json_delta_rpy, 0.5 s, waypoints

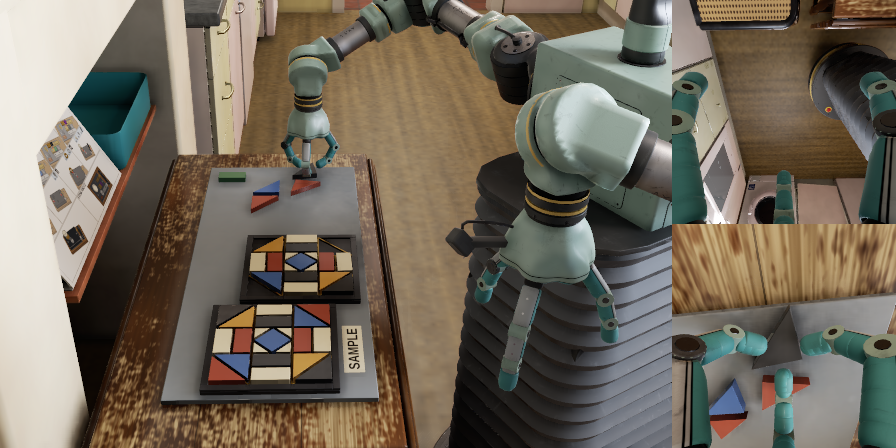R 230 -642 773, 0 0 -100, -42 91 0, 34, tips 0 -25 133, 22 12 132, -22 12 132. L 466 274 1053, 0 0 -100, 0 -100 0, 142, tips 0 82 147, 71 -41 147, -71 -41 147. Base. Camera 1002 745 1600, -44 -73 -52, -86 51 1

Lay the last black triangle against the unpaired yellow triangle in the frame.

{"right": {"position": {"x": 0.4, "y": 0.2, "z": -5.0}, "rotation": {"roll": -0.2, "pitch": -0.2, "yaw": 0.0}, "grip": 0.21, "thumb": {"thumb_x": 0.0, "thumb_y": 5.0, "thumb_z": 0.0}, "index": {"index_x": -3.0, "index_y": -1.0, "index_z": 0.0}, "middle": {"middle_x": 4.0, "middle_y": -2.0, "middle_z": 0.0}}, "left": {"position": {"x": -0.1, "y": -0.1, "z": 0.1}, "rotation": {"roll": -0.1, "pitch": -0.1, "yaw": 0.0}}, "base": {"forward": 0.2, "left": 0.1, "turn_left": 0.0}}
